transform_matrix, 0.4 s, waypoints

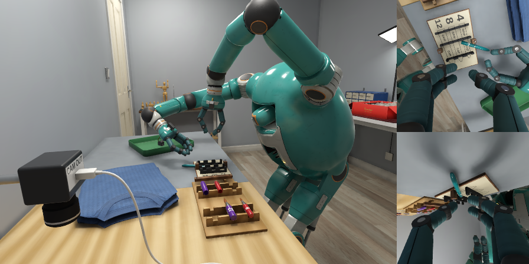R 477 -68 70, -52 57 -63, -75 -66 3, 18, tips 0 -18 146, 12 17 147, -12 17 147. L 385 -15 160, 9 -11 -99, 86 -49 14, 20, tips 0 19 146, 12 -18 147, -12 -18 146. Base. Camera 732 878 365, -31 -93 -21, -95 32 -4
right matrix: 0.396 -0.754 -0.524 0.477 -0.495 -0.656 0.569 -0.068 -0.773 0.034 -0.633 0.070; gripper: 0.018; thumb: 0.000 -0.018 0.146; index: 0.012 0.017 0.147; middle: -0.012 0.017 0.147
left matrix: 0.504 0.859 0.090 0.385 0.862 -0.494 -0.114 -0.015 -0.053 0.135 -0.989 0.160; gripper: 0.020; thumb: 0.000 0.019 0.146; index: 0.012 -0.018 0.147; middle: -0.012 -0.018 0.146
base: 0.000 0.000 0.000

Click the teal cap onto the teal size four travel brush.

right matrix: 0.683 -0.662 -0.309 0.476 -0.680 -0.731 0.063 -0.047 -0.268 0.167 -0.949 0.065; gripper: 0.019; thumb: 0.000 -0.018 0.145; index: 0.012 0.018 0.147; middle: -0.012 0.017 0.146
left matrix: 0.507 0.862 0.001 0.356 0.862 -0.507 0.000 -0.002 0.000 0.001 -1.000 0.185; gripper: 0.021; thumb: 0.000 0.020 0.145
